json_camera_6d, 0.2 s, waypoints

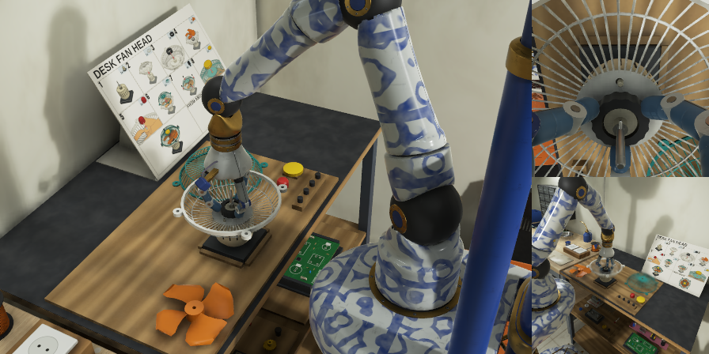R -69 56 1315, 4 79 61, -53 -50 69, 40, tips 0 -28 145, 25 13 146, -24 14 145. Base. Camera 960, -4 -79 -61
{"arm": {"position": [-0.069, 0.056, 1.315], "rotation": [-0.849, 0.344, -0.401, -0.527, -0.501, 0.686], "gripper": 0.040, "thumb": [0.000, -0.028, 0.145], "index": [0.025, 0.013, 0.146], "middle": [-0.024, 0.014, 0.145]}, "base": [0.000, 0.000, 0.000]}

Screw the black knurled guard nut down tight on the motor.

{"arm": {"position": [-0.069, 0.057, 1.316], "rotation": [-0.941, -0.177, 0.287, 0.335, -0.576, 0.746], "gripper": 0.026, "thumb": [0.000, -0.009, 0.137], "index": [-0.002, -0.001, 0.132], "middle": [-0.001, 0.000, 0.133]}, "base": [0.000, 0.000, 0.000]}
